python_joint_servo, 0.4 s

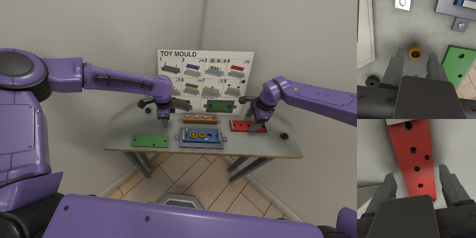R joints 116 52 46 99 82 78 -78, 516 -295 865, 0 0 -100, -100 -6 0, 71. L joints 114 28 53 103 -52 -73 -3, 480 105 870, 0 -1 -100, -100 -6 0, 38. Torso joints 719. Base. Camera 121 8 1423, 56 6 -83, 11 -99 0
right.servo_j([2.029, 0.907, 0.810, 1.719, 1.426, 1.366, -1.366])
right.gripper.move(0.071)
left.servo_j([1.997, 0.486, 0.919, 1.793, -0.903, -1.270, -0.051])
left.gripper.move(0.038)
torso.move(0.719)
base.move(0.000, 0.000, 0.000)

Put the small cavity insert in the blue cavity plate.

left.servo_j([1.988, 0.482, 0.912, 1.790, -0.918, -1.255, -0.052])
